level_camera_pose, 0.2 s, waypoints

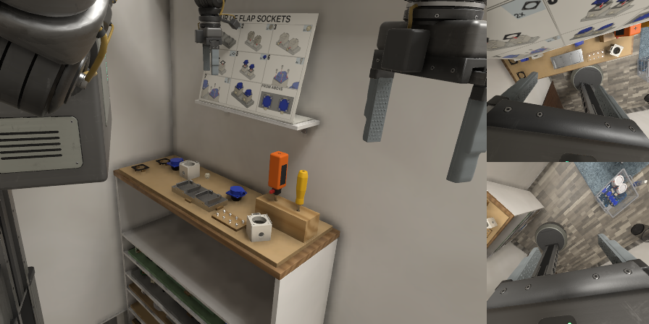R 179 103 340, 0 100 0, 32 0 -95, 110. L -97 112 1109, 2 100 1, 30 0 -96, 110. Base. Camera 570, 2 35 94, 100 -5 0
R545526335500600500532500405110 L476528527502600501530500404110 B500500500

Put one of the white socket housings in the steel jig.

L473528534506600502524500403110
